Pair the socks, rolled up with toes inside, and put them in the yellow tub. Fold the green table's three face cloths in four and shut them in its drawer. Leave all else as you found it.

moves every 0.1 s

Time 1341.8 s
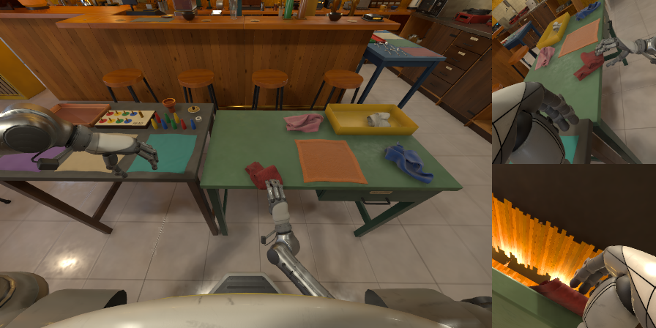C550 R524655345478518596497402517073t511507634i525596636m507596636r488597631e580645221 L414604331500600500413500450071t512492634i525406636m506405635r488405631e348526250 E500550

R501486504496492499500i500502500
R501488507495491498500i500502500m500502500r500502500
R501492510495490498500
R500497511496490499500
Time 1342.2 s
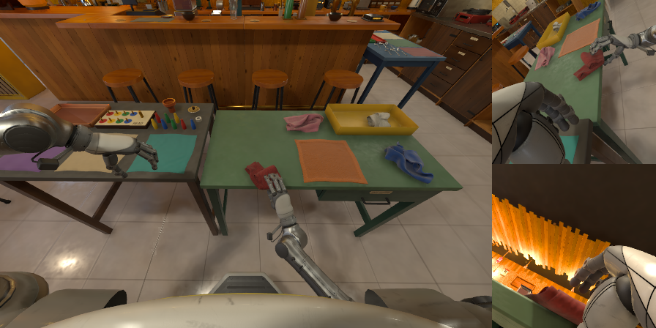C550 R524652348466525591491403523078t511504634i525598636m507598636r488599631e586644223 L414604331500600500413500450071t512492634i525406636m506405635r488405631e348526250 E500550

R500500512496490499500
R500503509497492499500t500501500i500499500m500499500r500498500
R501505505498495499500t500507500i500496500m500498500r500494500e515496516
R501507501t500512500i500493500m500496499r500499500
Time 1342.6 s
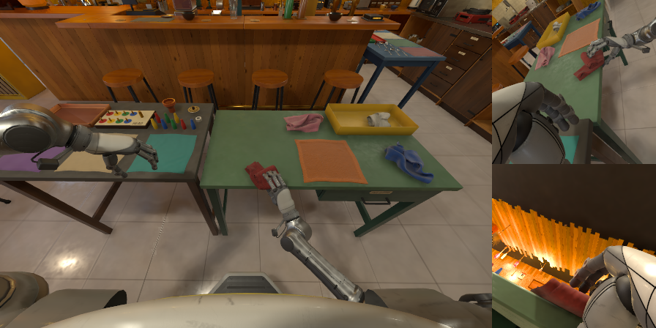C550 R523654351458529586488404526073t511507634i525596636m507597635r488595631e593642230 L414604331500600500413500450071t512492634i525406636m506405635r488405631e348526250 E500550

R501510499500499500500t500516499i499491500m500495499
R500513499t500498500i500499500m500499500r500501500
R500516499t499491500i500505500m500502501r500501500
R501513500i500507500
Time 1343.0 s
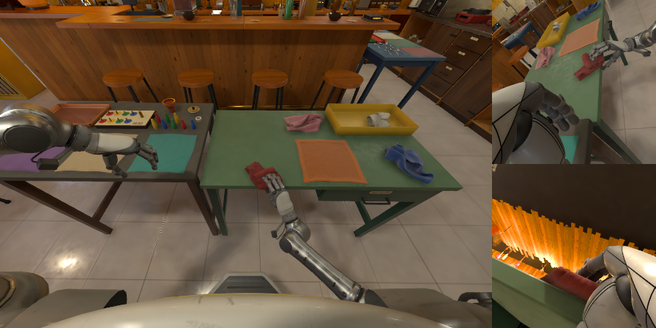C550 R523659351458528586488404526073t512508634i525597635m507597636r488598631e594642233 L414604331500600500413500450071t512492634i525406636m506405635r488405631e348526250 E500550

R501507499i500504500m500501500
R501503497501501500500t500500499i500498500m500497500r500497500
R502502494503502501500t500501500i500495500m500495500r500496500
R503501492504502502500t500502500i500496500m500496500
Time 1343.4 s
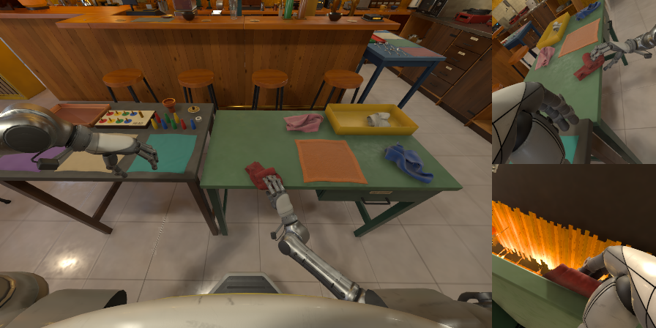C550 R523660350459525588489403523075t511507634i525599635m507598636r488597631e594642234 L414604331500600500413500450071t512492634i525406636m506405635r488405631e348526250 E500550

R503501491505502503500t500503500i500494500m500495500r500496500
R503500491505503503500t501504500i500494501r500495500
R503499491506503503500t501504500i500494501m500495500r500495500
R503498491506502503500t501504500i500495500m500495500r500495500
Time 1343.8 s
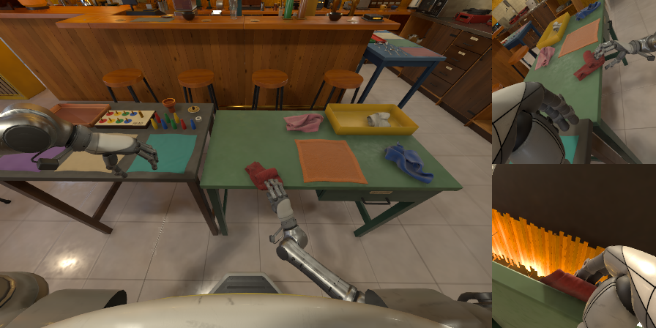C550 R524660347461517591494401515066t512511634i525593636m507594636r488592631e593642233 L414604331500600500413500450071t512492634i525406636m506405635r488405631e348526250 E500550

R503498492505502502500t501504500m500495500r500495500
R502498494504502502500i500497500m500495500r500497500
Ri500499500m500499500r500496500
Rt500507500i500495500m500498499r500496500
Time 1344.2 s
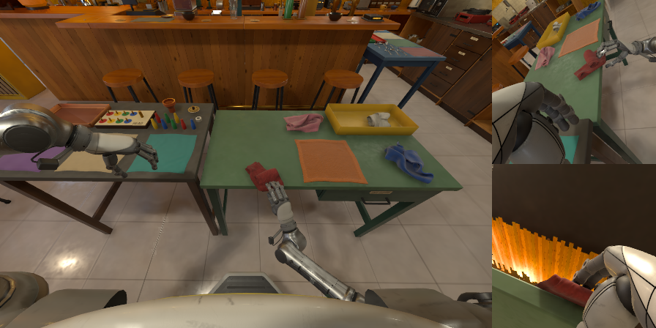C550 R525659345463512592496401511059t513514634i525590636m506590636r488588631e592643232 L414604331500600500413500450071t512492634i525406636m506405635r488405631e348526250 E500550

Rt500499500i500498500r501500500
Rt500505500i500497500m500497500r500498500
Rt499497500i501500500m500499500r500502500
Ri500499500
hold
